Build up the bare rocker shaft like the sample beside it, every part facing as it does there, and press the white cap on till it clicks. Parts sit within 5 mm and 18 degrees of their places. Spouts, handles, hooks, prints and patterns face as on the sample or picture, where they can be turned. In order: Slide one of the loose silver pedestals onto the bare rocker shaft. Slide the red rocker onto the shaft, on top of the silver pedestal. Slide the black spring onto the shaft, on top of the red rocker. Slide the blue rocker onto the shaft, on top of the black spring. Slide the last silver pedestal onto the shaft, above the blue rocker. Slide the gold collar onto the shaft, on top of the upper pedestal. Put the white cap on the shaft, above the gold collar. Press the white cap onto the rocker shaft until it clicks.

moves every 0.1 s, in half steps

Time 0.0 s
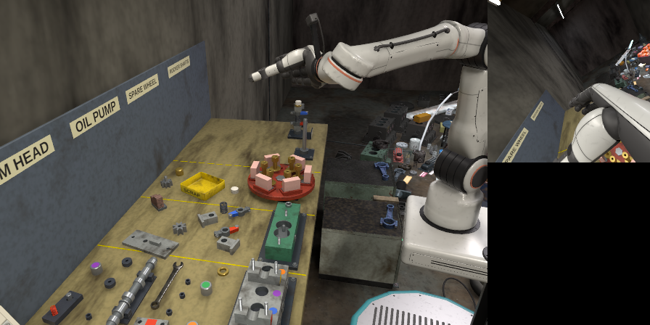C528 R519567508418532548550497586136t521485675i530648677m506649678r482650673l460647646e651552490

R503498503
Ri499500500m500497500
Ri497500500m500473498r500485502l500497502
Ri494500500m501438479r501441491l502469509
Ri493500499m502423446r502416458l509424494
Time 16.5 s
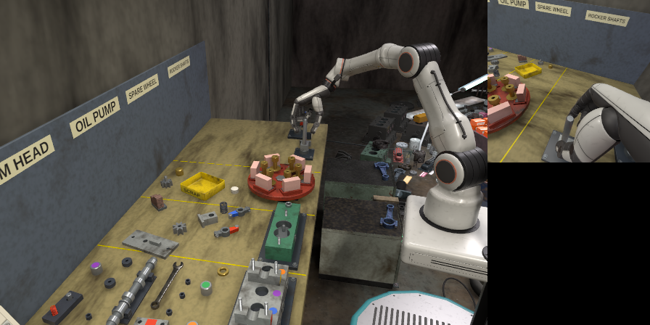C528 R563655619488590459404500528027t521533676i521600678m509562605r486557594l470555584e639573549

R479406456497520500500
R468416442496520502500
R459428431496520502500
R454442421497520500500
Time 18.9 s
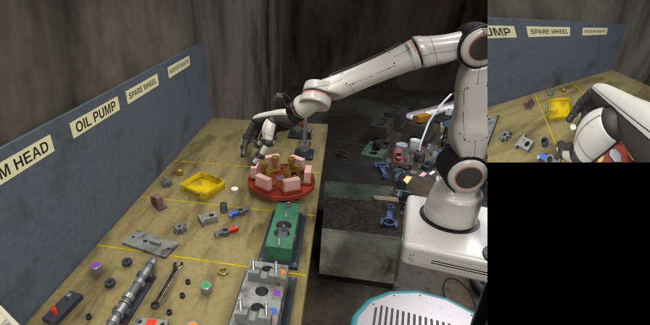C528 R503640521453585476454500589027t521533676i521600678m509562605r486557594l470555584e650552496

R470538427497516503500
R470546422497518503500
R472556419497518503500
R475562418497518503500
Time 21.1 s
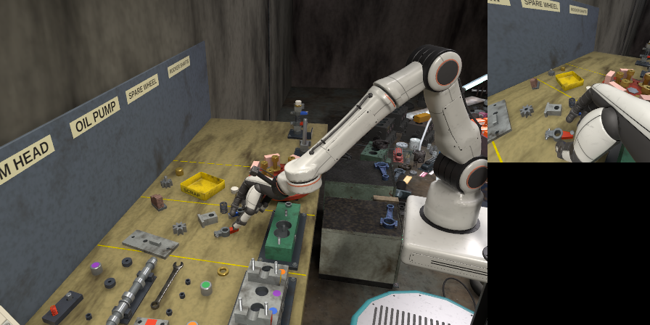C528 R491672485444582491484500599027t521533676i521600678m509562605r486557594l470555584e618563482

R476520506499500502500t501510498i501489498m500500498r500500497l501501498
R471528507t500503500i500497500m500500501r499500500l500500501
R476534506t501508499i501491498m500500499r500500499l500500499
R485534505t499497501i499503501m500500502r500500501l500500502
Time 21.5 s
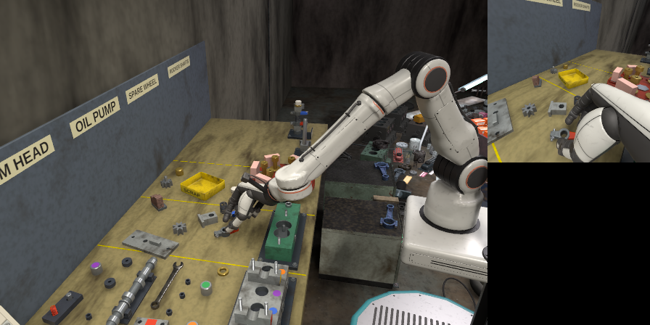C528 R485679486444582491484500599017t522539676i522594677m509562605r486557593l469555584e612567481

R495528503t500503499i500495499m500500499l501500500
R500518503t499496501i499505501m499500501r500500501l501500501
R503506500
R503502500
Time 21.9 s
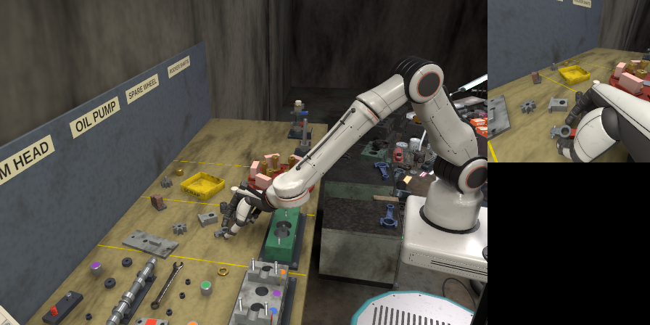C528 R484683487443582491484500599019t521538676i522595678m509562605r486557594l470555584e609569481

hold
hold
Rt500503500i500498500
Rt500506500i500492500
Ri500491500
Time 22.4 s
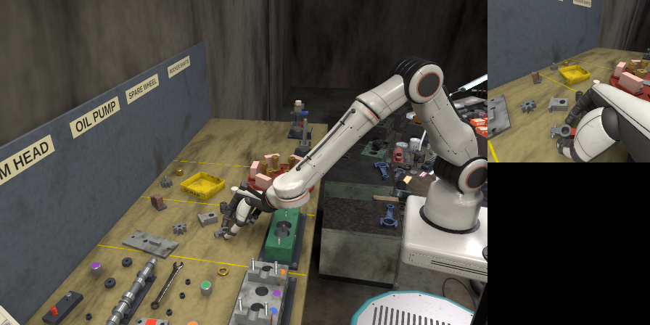C528 R484684486443582491484500599017t521539677i522594678m508562605r486557594l470555585e609569481

Rt500505500i500495500
Rt500501500i500499500
Rt500508498i501492498m500500498r500500498l500500498
Rt501516495i502484495m500500495r500500496l500500496
Rt502522493i503479492r500500496l501500496
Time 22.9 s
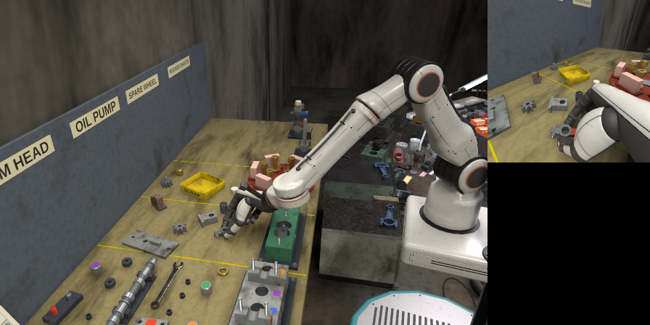C528 R484684486443582491484500599011t521543676i522588678m509562603r486557592l470555583e609569481

Rt501514496i502486495m500500495r500500496l501501496
Rt501508498i501492498m500500496r500500496l501501496
Rm500500496r500500496
Rt501508498i501492498m500500496r500501496l500501497
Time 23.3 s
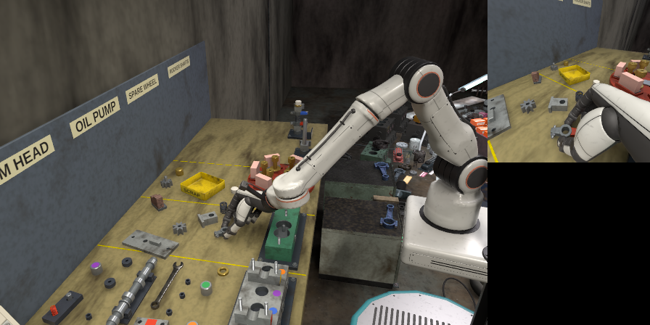C528 R484684486443582491484500599011t521543676i522588678m509562598r486557587l470556578e609569481

Rm500500496r500501496l500501497
R503494503m500500496r499501496l500501497
R503486503m500500496r499501496l500501497
R503474503m500500496r499501497
